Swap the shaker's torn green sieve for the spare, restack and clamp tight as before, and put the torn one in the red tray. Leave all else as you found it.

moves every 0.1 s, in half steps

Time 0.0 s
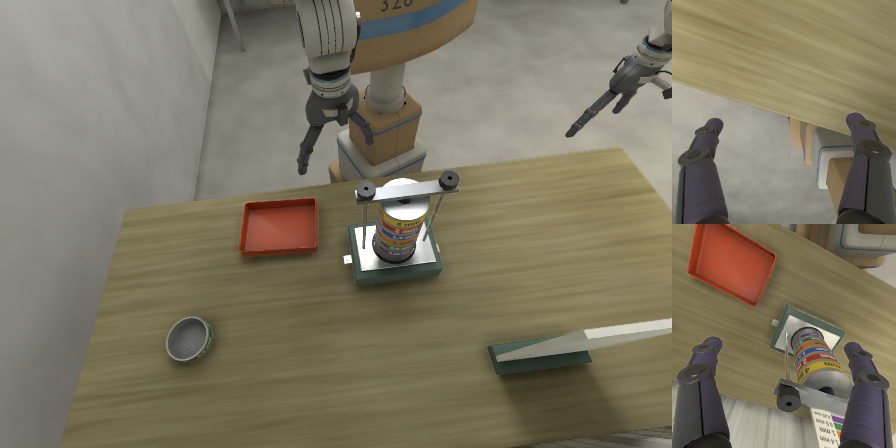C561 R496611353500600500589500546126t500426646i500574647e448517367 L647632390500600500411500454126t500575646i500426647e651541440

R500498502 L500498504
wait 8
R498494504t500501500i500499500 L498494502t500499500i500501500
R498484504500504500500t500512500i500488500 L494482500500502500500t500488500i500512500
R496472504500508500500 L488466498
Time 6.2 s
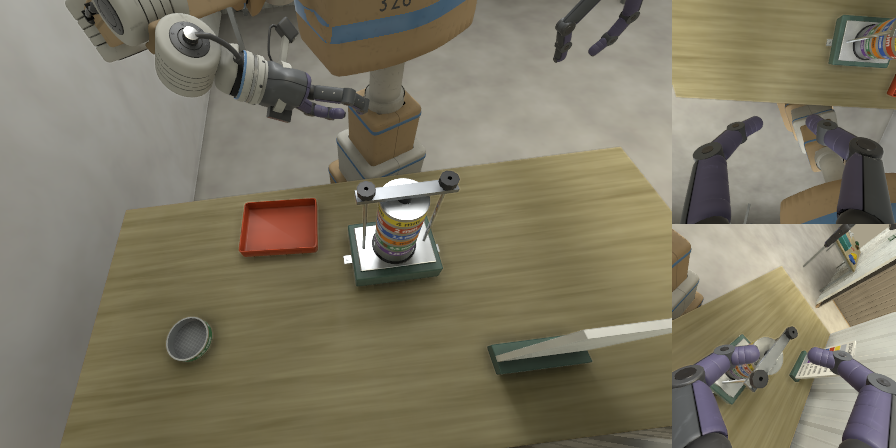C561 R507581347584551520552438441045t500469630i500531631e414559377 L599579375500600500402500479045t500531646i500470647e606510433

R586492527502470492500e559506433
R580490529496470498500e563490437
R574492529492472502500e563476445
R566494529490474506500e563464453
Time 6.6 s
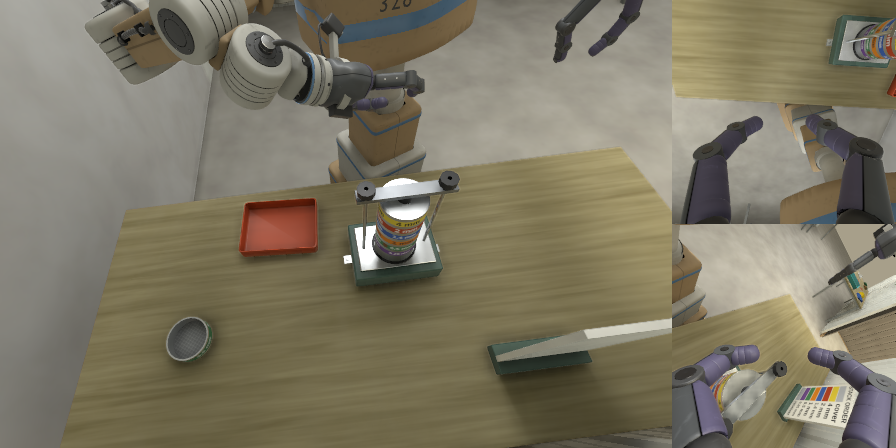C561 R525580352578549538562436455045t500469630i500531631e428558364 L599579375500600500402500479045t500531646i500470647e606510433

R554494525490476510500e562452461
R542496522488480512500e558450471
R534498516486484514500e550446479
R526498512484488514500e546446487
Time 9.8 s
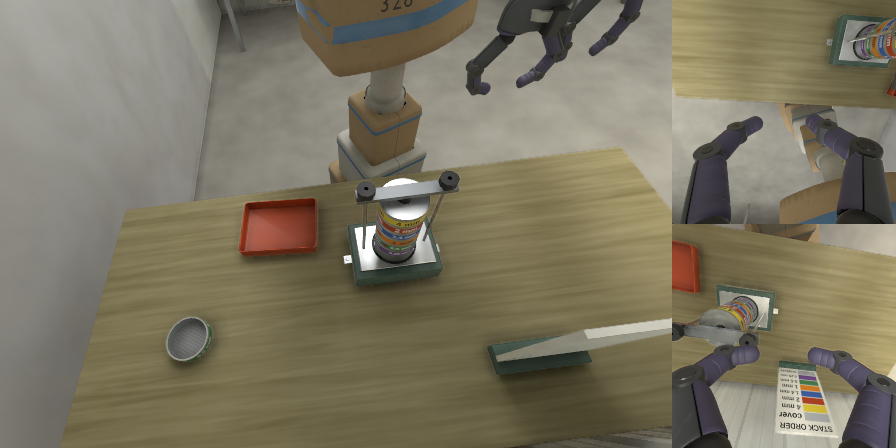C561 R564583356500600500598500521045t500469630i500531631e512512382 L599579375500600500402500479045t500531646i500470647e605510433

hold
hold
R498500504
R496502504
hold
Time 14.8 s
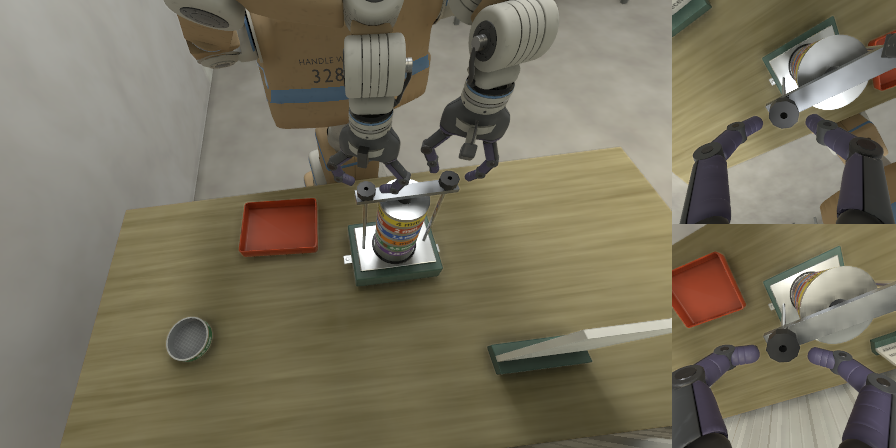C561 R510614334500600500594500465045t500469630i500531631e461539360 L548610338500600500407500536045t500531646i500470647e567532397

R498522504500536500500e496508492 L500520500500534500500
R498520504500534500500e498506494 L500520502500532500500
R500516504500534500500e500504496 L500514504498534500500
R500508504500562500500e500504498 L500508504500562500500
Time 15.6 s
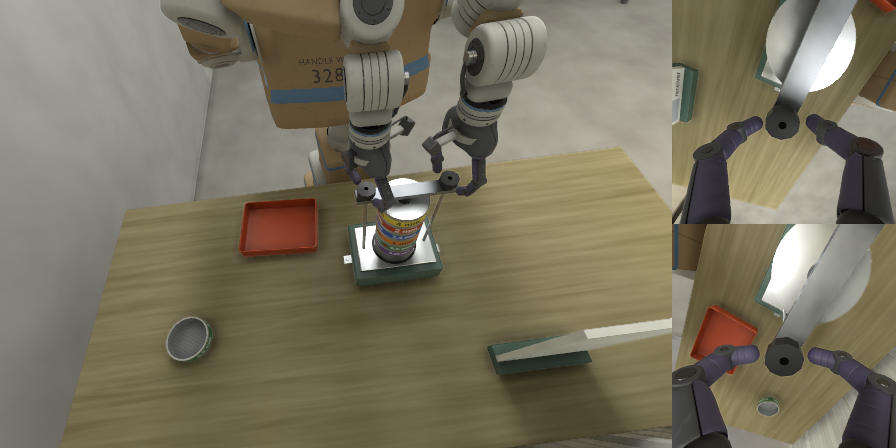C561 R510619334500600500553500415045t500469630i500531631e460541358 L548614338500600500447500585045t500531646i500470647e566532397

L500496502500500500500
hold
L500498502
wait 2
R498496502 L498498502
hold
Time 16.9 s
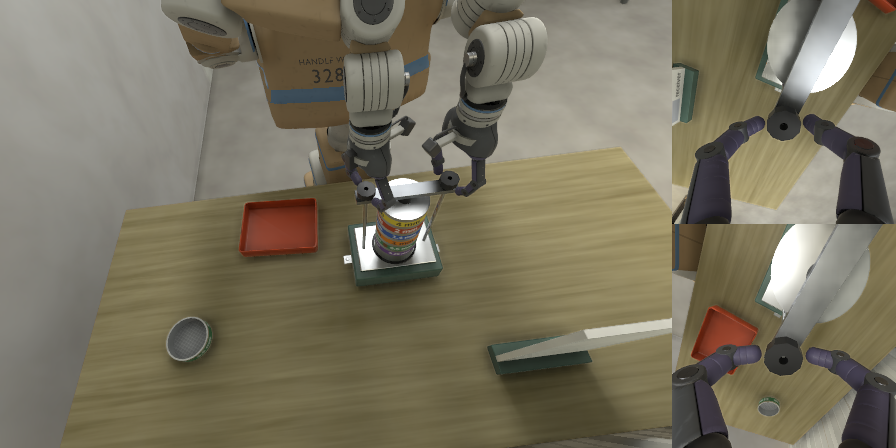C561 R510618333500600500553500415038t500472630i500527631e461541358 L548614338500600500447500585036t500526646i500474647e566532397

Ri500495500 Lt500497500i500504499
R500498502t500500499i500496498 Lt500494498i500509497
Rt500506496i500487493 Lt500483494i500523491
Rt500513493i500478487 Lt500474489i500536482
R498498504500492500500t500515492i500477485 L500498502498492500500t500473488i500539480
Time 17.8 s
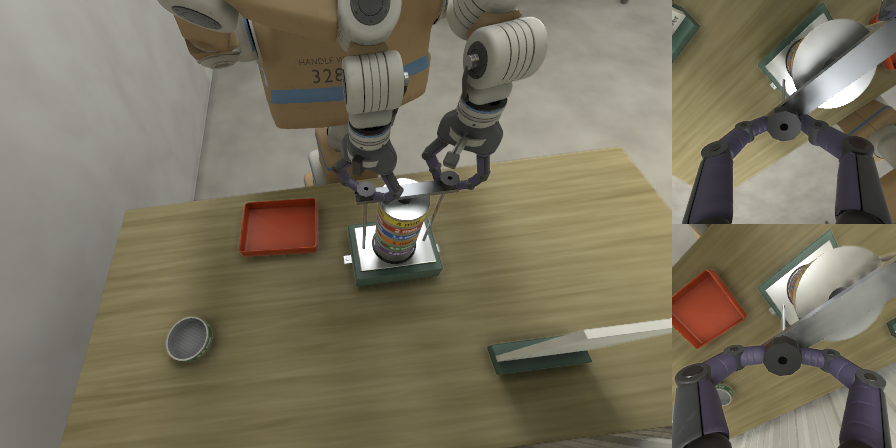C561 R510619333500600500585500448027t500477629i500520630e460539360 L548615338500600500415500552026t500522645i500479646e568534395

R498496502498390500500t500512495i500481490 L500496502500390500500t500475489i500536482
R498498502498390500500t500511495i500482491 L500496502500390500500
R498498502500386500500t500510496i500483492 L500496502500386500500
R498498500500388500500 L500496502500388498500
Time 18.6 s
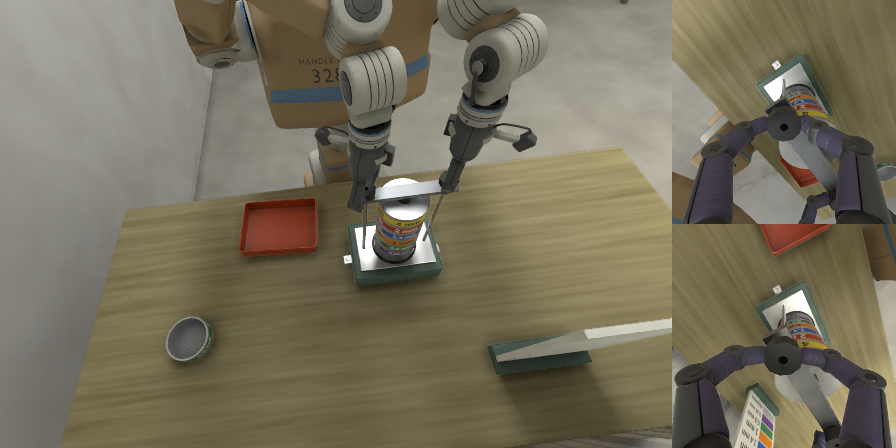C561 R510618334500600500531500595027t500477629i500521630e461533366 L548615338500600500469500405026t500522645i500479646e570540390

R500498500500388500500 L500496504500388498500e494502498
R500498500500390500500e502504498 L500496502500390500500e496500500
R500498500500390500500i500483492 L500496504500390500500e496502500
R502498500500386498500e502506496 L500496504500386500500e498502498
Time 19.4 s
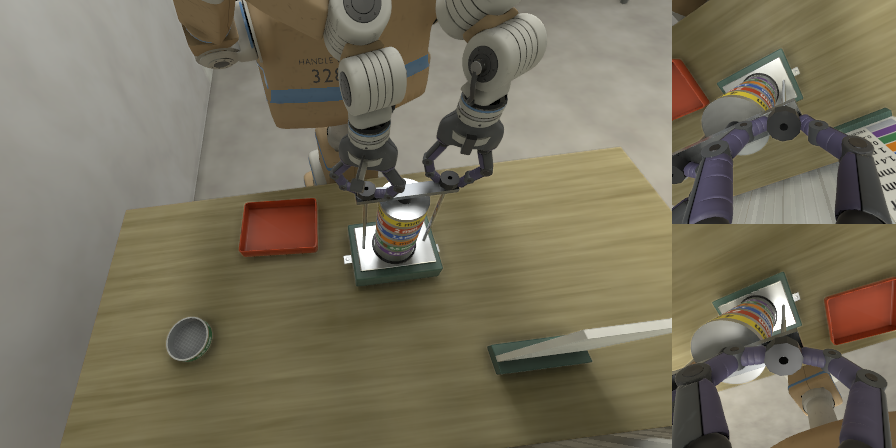C561 R509618333500600500402500519027t500477629i500521630e461533366 L548614338500600500598500481026t500522645i500479646e570540390

R502498502500386500500e504504498 L500496504500386500500e496502498
R502498502500386500500e504504498 L500496504500386500500e496504498
R502498502500386500500e504504498 L500496504500386500500e496502498
R502498502500388500500e504504498 L500496502500388500500e496502498
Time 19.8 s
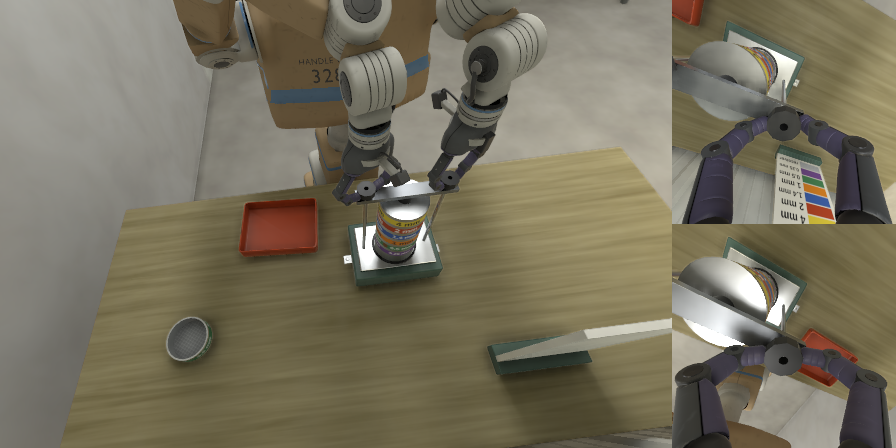C561 R510618333500600500415500447027t500477629i500521630e461533366 L548614338500600500585500552026t500522645i500479646e570540390

R502498502500386500500 L500496502500386500500e496504498
R500496502500394500500t500507497i500487494 L500496504498394500500t500482493i500526489
R500496502500436500500t500502499i500495498 L500496504498434500500t500494498i500509497e498502498
R500496502500478500500t500499500i500501500 L500494502t500501500i500499500
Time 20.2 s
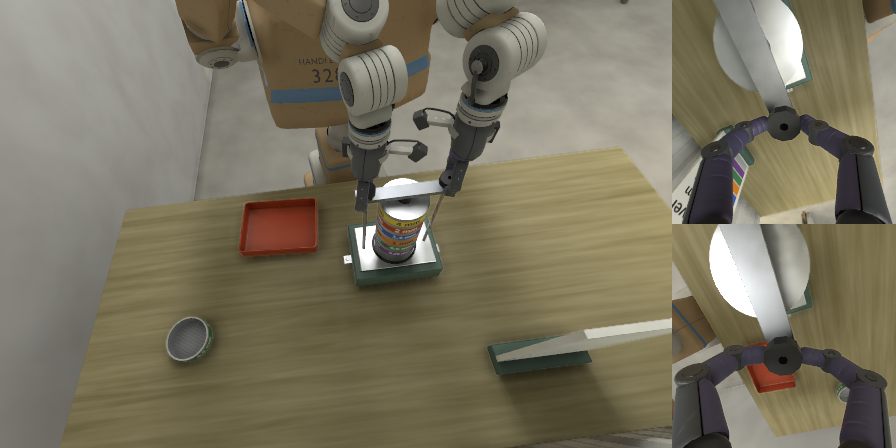C561 R510618333500600500480500402028t500477629i500521630e462531369 L548614338500600500520500598027t500522645i500478646e571540390

Rt500497500i500503500 L500494504500496500500t500503500i500497500
R500496504500508500500t500495500i500505500 L500496504500508500500t500504500i500495500
R500496504500548500500t500493502i500508500 L500498504500548500500t500506500i500494500
R500498502500590500500t500496500i500506500 L498498504500590500500t500504500
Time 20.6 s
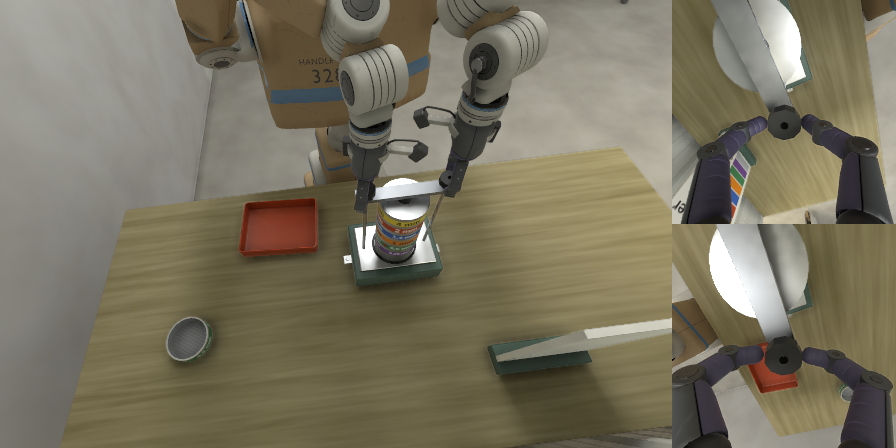C561 R510618333500600500475500403036t500473630i500525631e462532368 L548614338500600500525500597035t500526646i500475646e570539391

R500500502500610500500t500499500 L498498504500610500500
R498498502500614500500i500501500 L500498502500614500500i500499500e488482514
R498498504500614500500 L500498504500612500500
R498498504500612500500 L500498504500610500500
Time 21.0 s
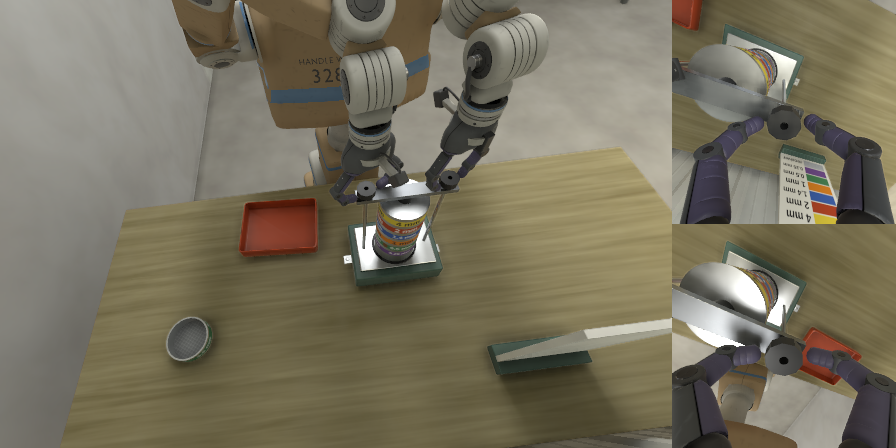C561 R510618333500600500408500461043t500470630i500530631e460535364 L548614338500600500592500539042t500529646i500471646e568535394

R500498502500612500500 L500498504500614500500e498504498
R500498502500610500500 L500498502500610500500
R500498504500610502500 L500498502500610500500e498506496
R498498504500612502500e506512492 L500496504500612500500e500506494
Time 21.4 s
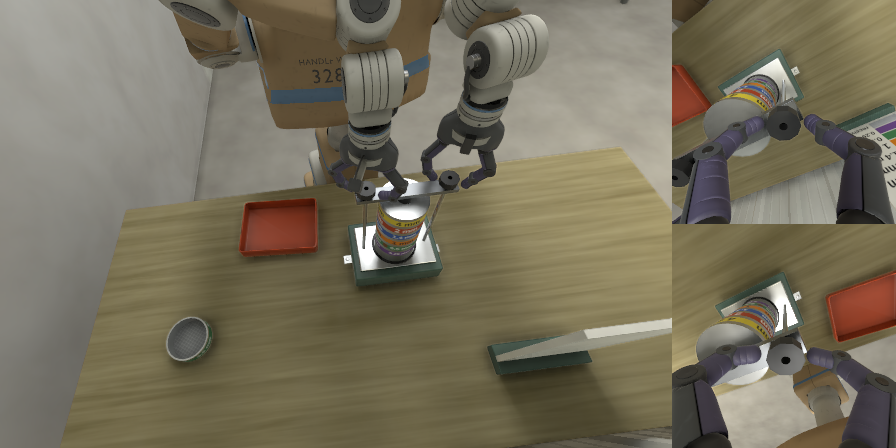C561 R510618333500600500410500544043t500470630i500530631e460539360 L548614338500600500590500456042t500529646i500471646e568535395

R498498504500612500500e504504498 L500498504500612500500e500506494
R500498504498610500500e504502500 L498498504500610500500
R500498502500610500500e506504500 L498498504500610500500e498504496
R498498502500610500500e506504500 L500498502500612500500
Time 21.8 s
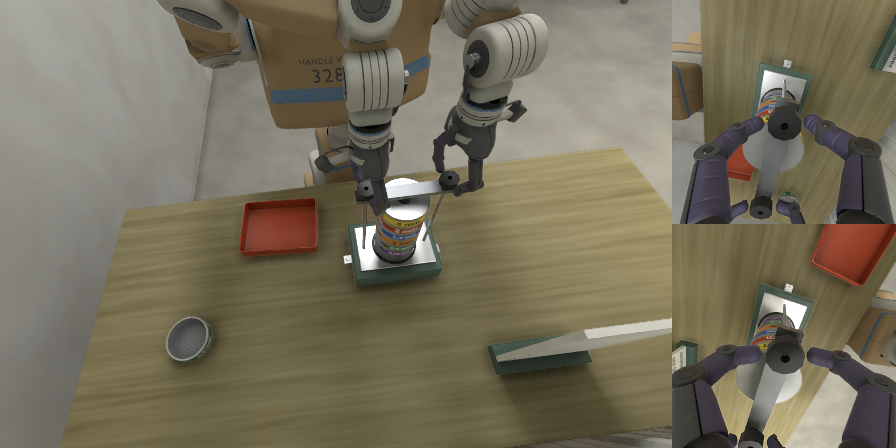C561 R510618333500600500473500596043t500470630i500530631e460539359 L548614338500600500528500404042t500529646i500471646e568534395

R498498502500614500500e506502500 L500498502500614500500e500506494
R500498504500614500500e506502500 L500496504498614500500
R500498504500612500500e506504500 L500498502500612500500e500504496
R500498504500614500500e506506498 L500498504500614500500e498508494
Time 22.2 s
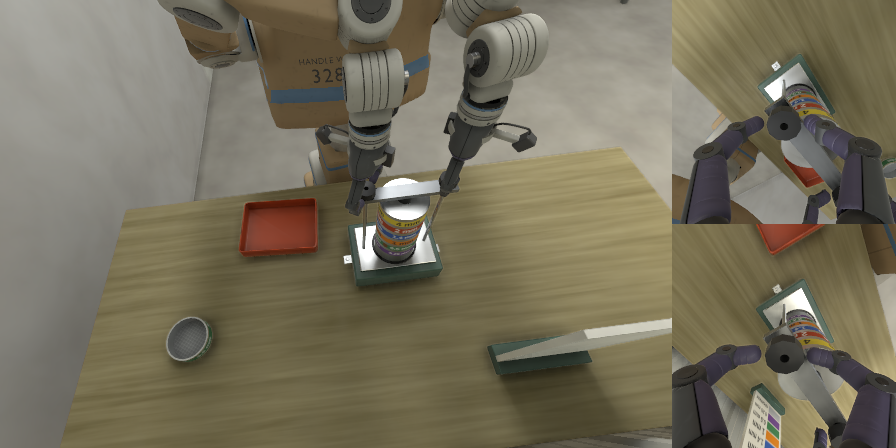C561 R510618333500600500554500584043t500470630i500530631e460539359 L548614338500600500445500416042t500529646i500471646e568534395

R498498502500614500500e504504500 L500498502500614500500e498506496
R498500502500610500500e504502500 L500498502500612500500e498504496
R498498504500612500500e504502500 L500498504500612500500e498504496
R500498504500614500500e504504498 L500498504500612500500e498504496
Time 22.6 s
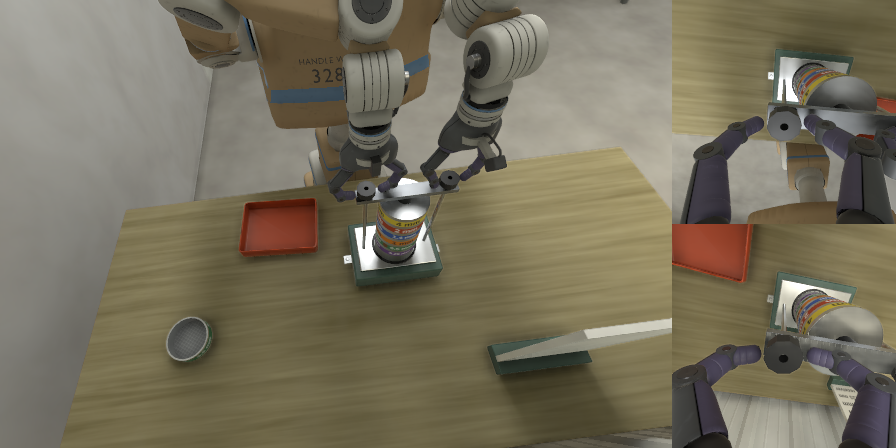C561 R510618333500600500597500525043t500470630i500530631e460540359 L548614338500600500403500476042t500529646i500471646e568534395

R500498504500612500500e504504500 L500498502500612500500e498504496
R498498502500612500500t500506500i500494500e502502500 L498498502500612500500t500495500i500506500
R498498502500612500500i500489500e502502500 L498498504500612500500t500498500i500504499
R498498502500606500500i500495500 L500496504500606500500t500489497i500517495
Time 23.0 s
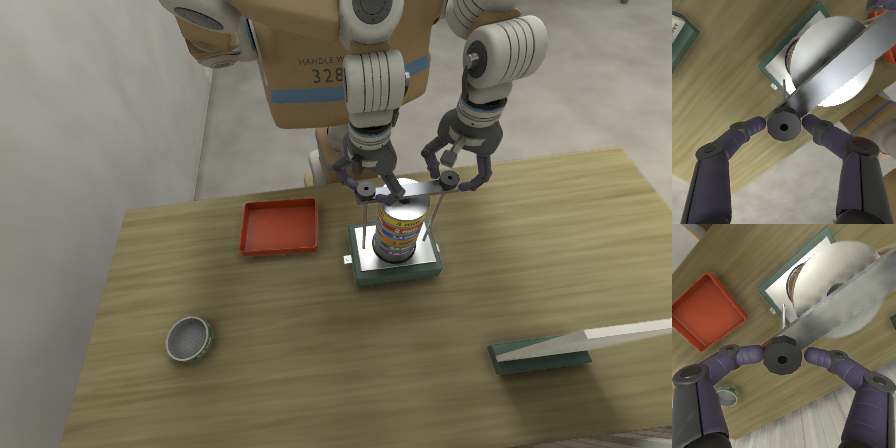C561 R510618333500600500576500435035t500474630i500525631e461540359 L548614338500600500424500565036t500526646i500474646e567533396

R500498504500566500500t500498500i500495500 L500498504500566502500t500496500i500505500
R500498504500522500500t500502498i500495497 L500498502500522502500t500497501i500498501
Rt500509496i500485492 Lt500495499i500510498
Rt500516492i500477486 Lt500484494i500526490
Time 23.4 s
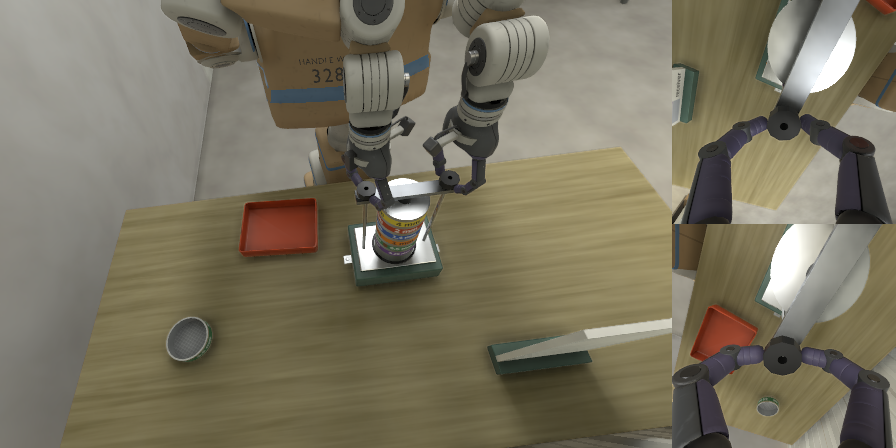C561 R510618333500600500554501416031t500474629i500522630e461541358 L548614338500600500446500584030t500523646i500476646e566532397

R500496504500492500500i500477487 L500500502500492500500t500475489i500537482
R500496502500452498500t500514494e502490510 L500498502500452500500t500478490i500532484
R500496502498410498500i500479490 L500498504500410500500t500478491i500532486
R500496504498390500500t500513495i500480490 L500498504498390500500t500479492i500530487
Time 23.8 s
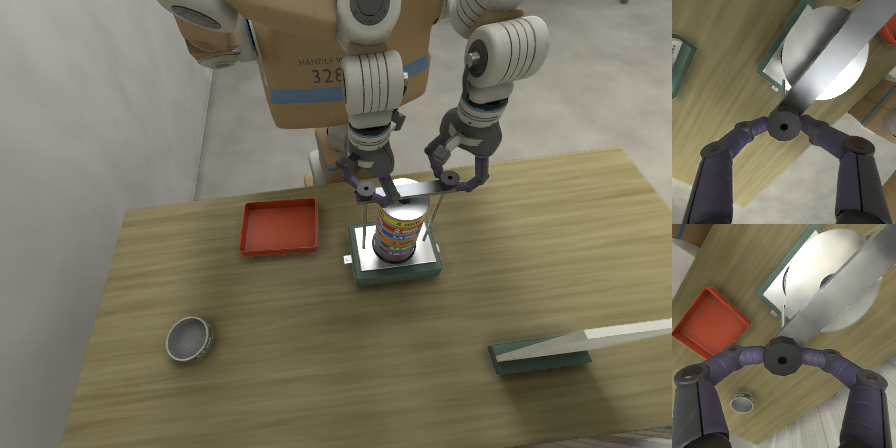C561 R510618333500600500579500439028t500476629i500521630e460539360 L548614338500600500421500561027t500522645i500479646e568533396

R500496502500388500500t500512495i500481491 L500498502500386500500t500480492i500529487
R500496502500386500500 L500498502500386500500t500481493e504526476
R498496502500388500500 L500498502500388500500i500528488
R498496502500386500500e506482522 L500498502500388500500
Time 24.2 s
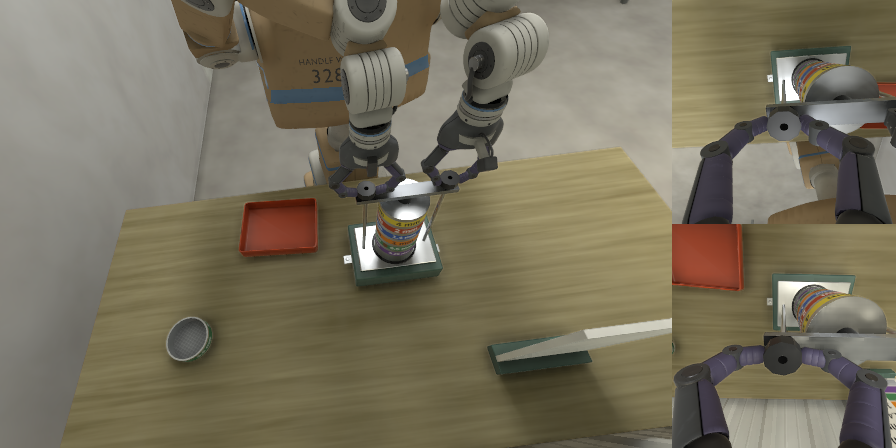C561 R510618333500600500598500519029t500476630i500521630e461535364 L548614338499600500402499481027t500522645i500479646e570537392

R498496502500388500500 L500498504500388498500
R498498502500390500500t500511495i500482491e504496506 L500498504500388498500e494514488
R500498500500388498500e502504496 L500498502500388500500e494508494
R500496500500388498500e502504496 L500498502500390500500e494502498
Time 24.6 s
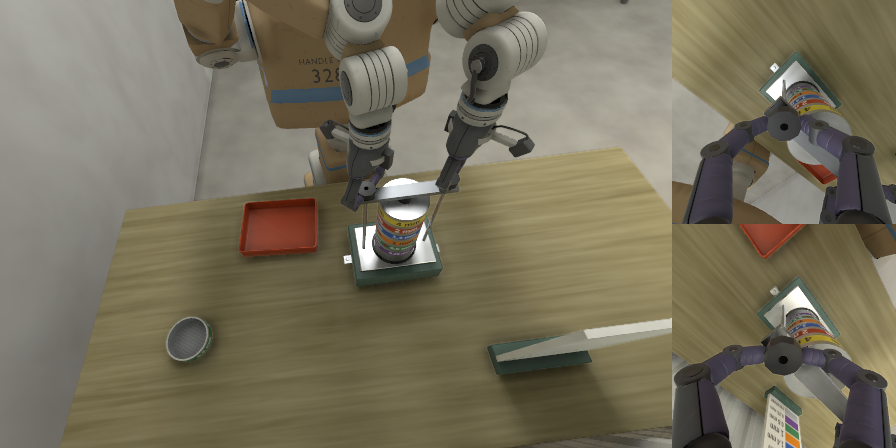C561 R510618334500600500550500587029t500476629i500522630e461533366 L548614338500600500450500413027t500522645i500479646e570540390

R500496500500388500500e504502498 L500498502500388500500e496504500
R500498500500388500500e504504498 L500498502500386500500e496504498
R500496500498386500500e502504498 L500498502500386500500e496504498
R500496500498386500500 L500498502500386500500e496502498
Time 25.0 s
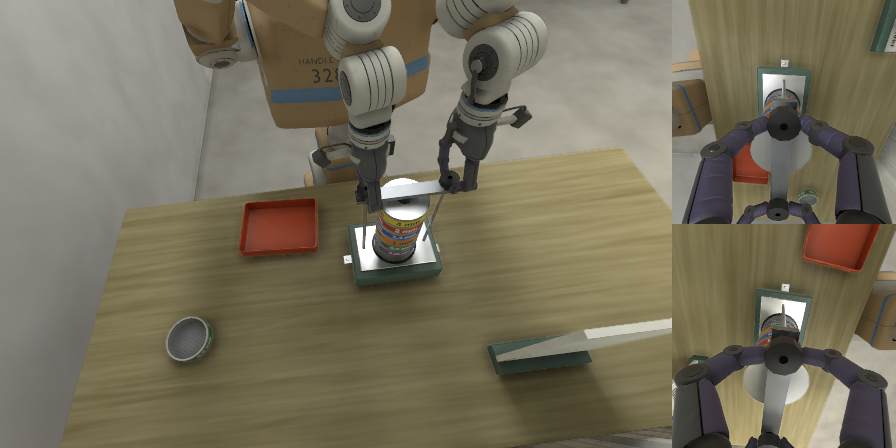C561 R510618334500600500469500595029t500476629i500522631e461533366 L548614338500600500531500405027t500522645i500478646e570540390

R500498500500386500500e504504498 L500498502500386500500e498502498
R500496500500388500500e502506494 L500498504500388500500e498502498
R502496500500388500500e502504498 L500498502500388500500e496502498
R502496500500388500500e504502500 L500498502500388500500e496504498
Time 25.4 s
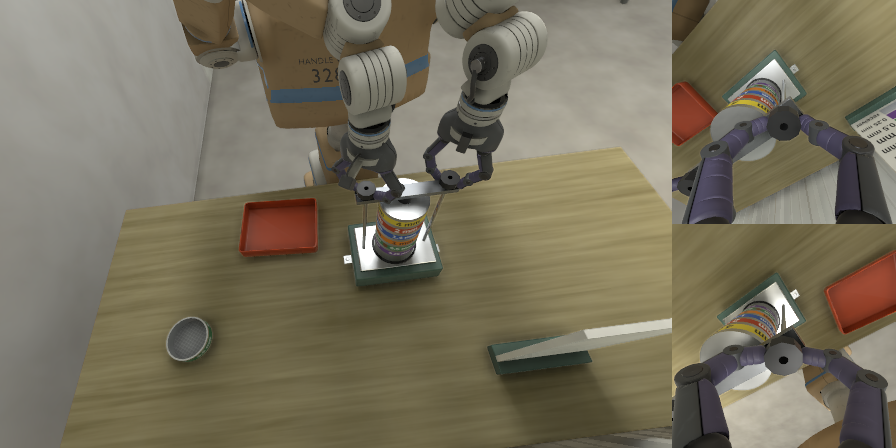C561 R509618334500600500408500539029t500476629i500522631e461533366 L548614338500600500592500461027t500522645i500478646e570540390

R502496500500388500500e502504500 L500498504500386500500e498502498
R502496500500386500500e502504498 L500498502500386500500e498504500
R502496502500388498500e502504498 L500498502500388500500e498504498
R502496502500388498500e502502498 L500498504500388500500e498502498
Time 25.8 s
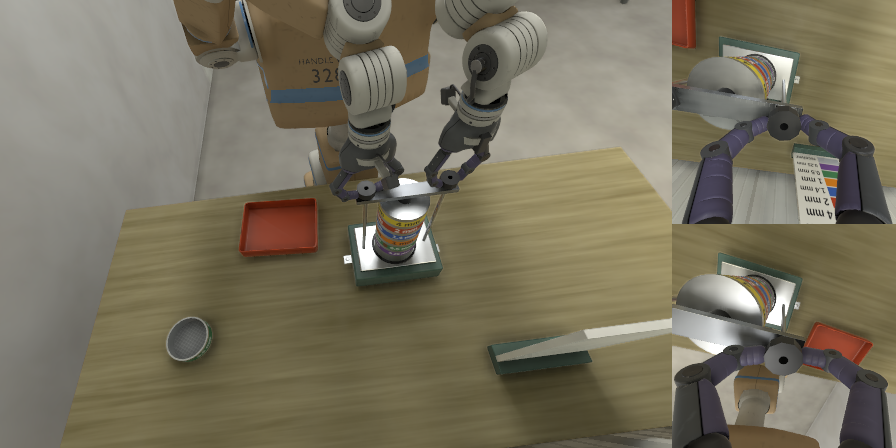C561 R509618333500600500410500457029t500476629i500522631e461533366 L548614338500600500591500542027t500522645i500479646e570540390

R502496502500384500500e504504498 L500498504500384500500e500502498
R502496502500388500500 L500498502500388500500e498504498
R502496502500396500500t500508497i500485493 L500498502500396500500t500486495i500521492e498504500
R502496502500432500500t500503499i500495498 L500496504498432500500t500495499i500507498
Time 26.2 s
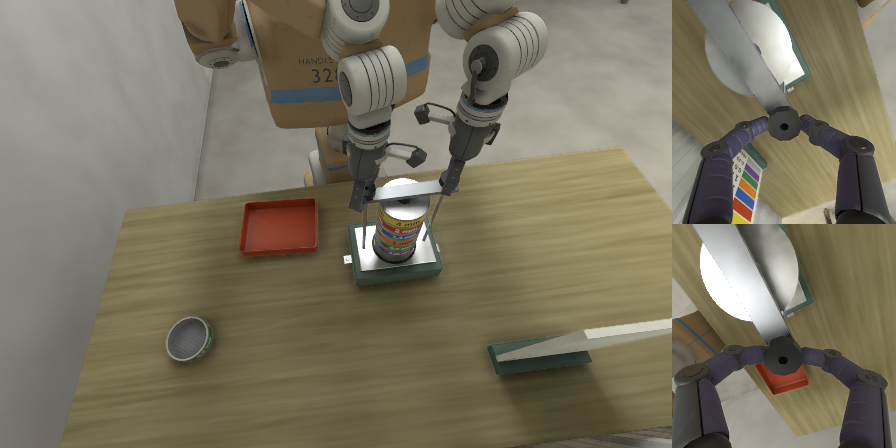C561 R510618333500600500471500404029t500476630i500522631e461532368 L548614338500600501529499596027t500522645i500479646e569539390

R502496502500476500500t500499500i500501500 Lt500501500i500499500
Rt500497500i500503500 L500496502500496500500t500503500i500497500
R500496504500508500500t500495500i500505500 L500496502500508500500t500505500i500495500
R500496504500548500500t500494501i500507500 L500498504500548500500
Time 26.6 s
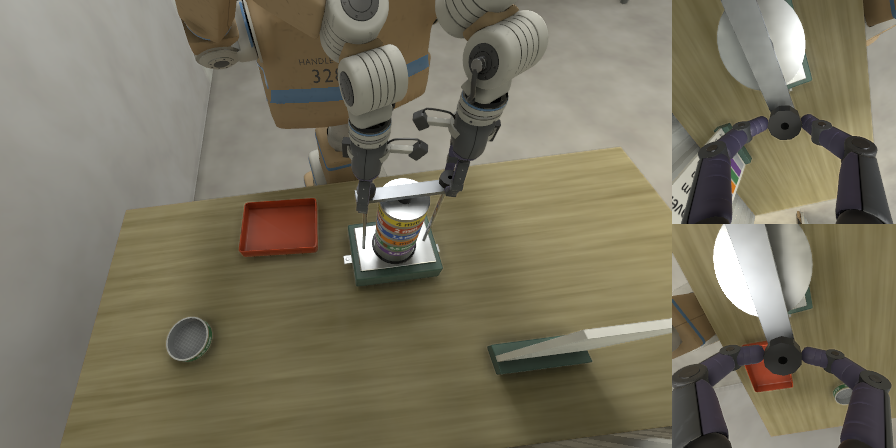C561 R510618333500600500480500402035t500473630i500525631e462531368 L548614337500600500521500598034t500526646i500476646e569539391

R500498504500590500500t500497500 L500498504500588500500
R500498504500610500500i500503500 L500498504500608500500i500498500
R498498502500614500500 L500498504500614500500t500501500i500498500
R498498502500610500500t500501500 L500498504500610500500
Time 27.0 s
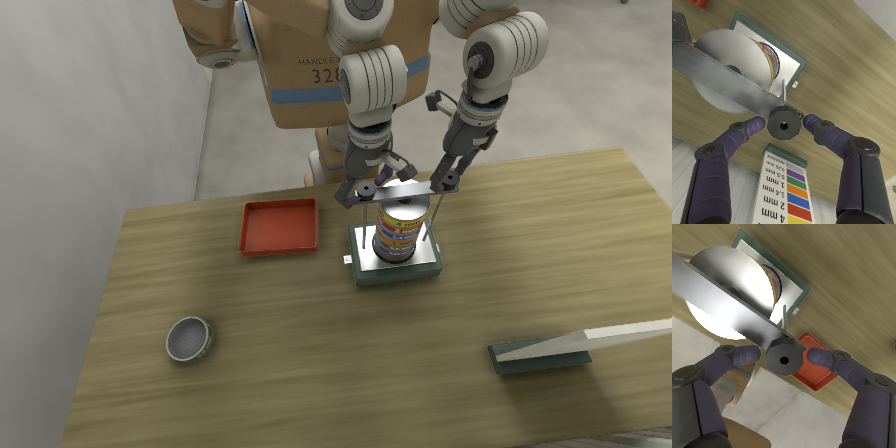C561 R510618333500600500418501443044t500470630i500530631e460534365 L548614338500600500582500557040t500528646i500472646e569536393

R498498504500612502500 L500498504500612500500t500501500
R500498502500612502500 L500496502500612500500e496496504
R500498504500610500500 L500498504500610500500
R500498504498610500500 L498498502500610500500e498506496
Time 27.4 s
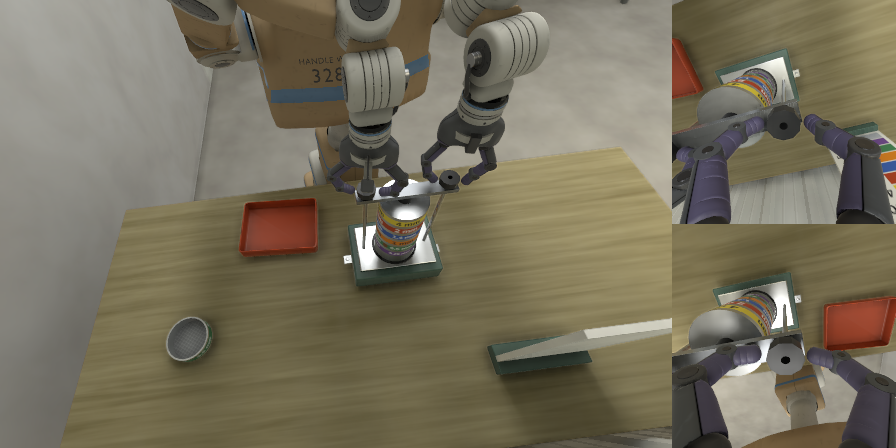C561 R510618333500600500401500513043t500470630i500530631e460538361 L548614338500600500599500487041t500529646i500471646e568534395

R498498502500614500500e506514492 L498498502500614500500
R498500502500614500500e506506498 L500498502500612500500e500506496
R498498504500614502500e506502502 L500496504500614500500e502506494
R500498504500610500500e506502502 L500498504500612500500e500506494
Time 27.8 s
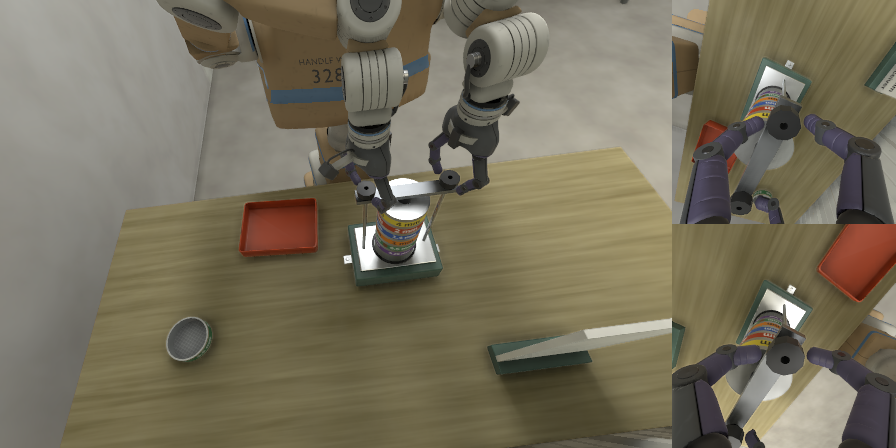C561 R510618333500600500454500589043t500470630i500530631e460539360 L548614338500600500546500411041t500529646i500471646e568534395

R500498502500612500500e506502502 L500498504500612500500
R498498502500610500500e506504500 L500498502500610500500e498504496
R498498504500612500500e504504498 L500498502500612500500e500506494
R500498504500614500500e504502500 L500498502500614500500e500506494
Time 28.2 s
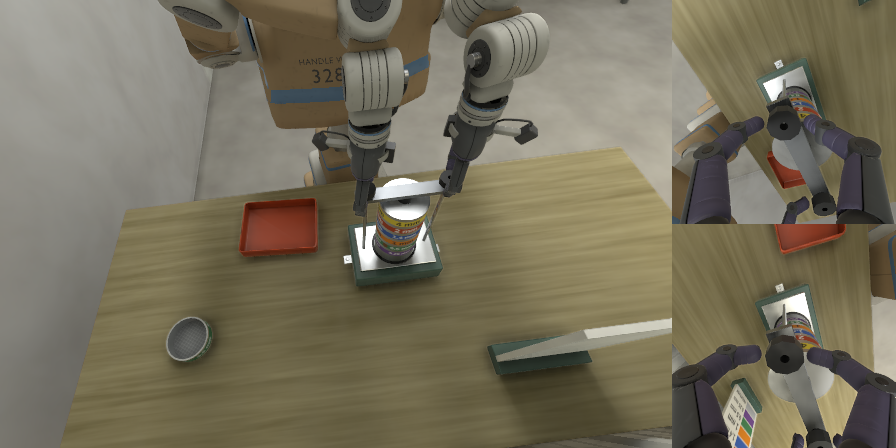C561 R510618333500600500535500594043t500470630i500530631e460539360 L548614338500600500465500406041t500529646i500471646e568534395

R500498502500614500500e506502500 L500498504500614500500e498504496
R498498502500614500500e504504500 L500498504500614500500e500504496
R498498504500612500500e504506498 L500498504500612500500e498504498
R500498504500614500500e504504498 L498498502500614500500e498504498
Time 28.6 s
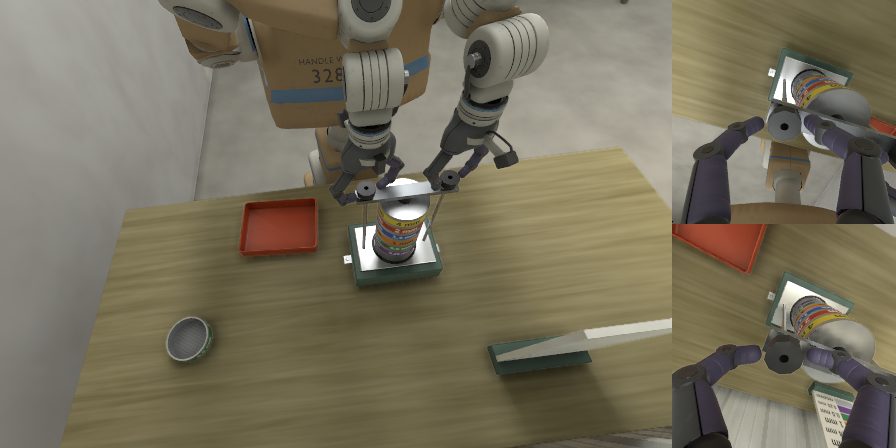C561 R510618333500600500594500535043t500470630i500530631e460539360 L548614338500600500406500465041t500529646i500471646e568534395

R500498502500612500500e504502500 L498498502500612500500e498504496
R498498502500614500500e504504500 L500498502500614500500e500504498
R498498504500612500500t500506500i500493500e502504500 L500498502500614500500t500495500i500505500
R500498504500610500500i500489500e502504498 L500496504500612500500t500498500i500503500
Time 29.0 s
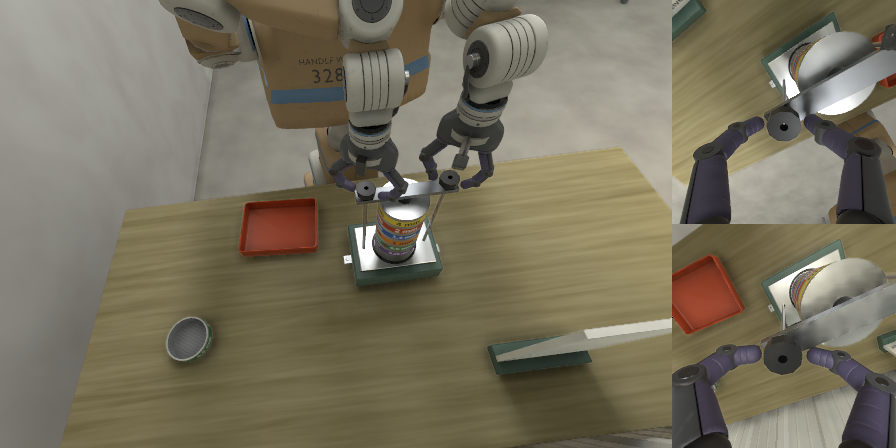C561 R510618333500600500593500462043t500470630i500530631e460540360 L548614338500600500407500538041t500529646i500471646e567534395

R500498502500606500500i500494500 L500496504500606500500t500492498i500512497
R500498502500566500500t500498500i500494500 L500498504500564502500t500496500i500504500
R498498502500524500500t500501499i500496498 Li500504501
R500498504t500506497i500489494 Lt500498500i500505499
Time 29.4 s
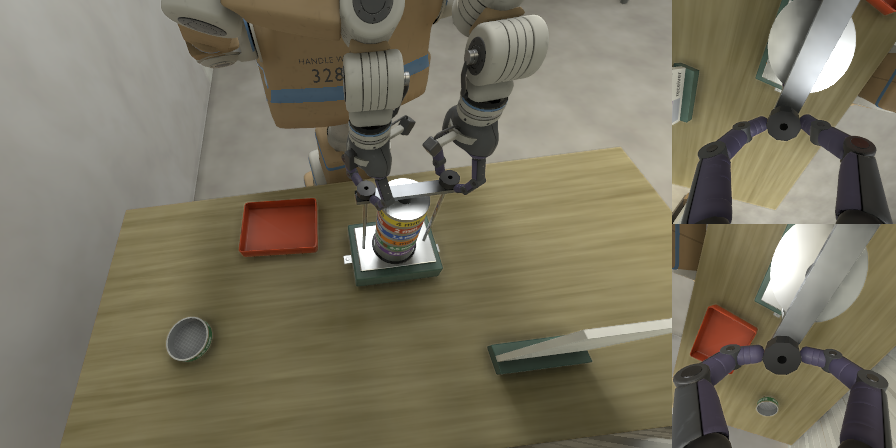C561 R510618333500600500554500416032t500473630i500522632e461541358 L548614338500600500446500584031t500524646i500476646e566532397

Rt500511495i500484491 Lt500490497i500517495
R498498504500492500500t500507497i500489494 L500500502500492500500t500483493i500526489
R498496504500452500500t500503498i500494497 L500498502500452500500t500482493i500526489
R500496504500410500500t500503499e502484516 L500498504500410500500t500481493i500527489
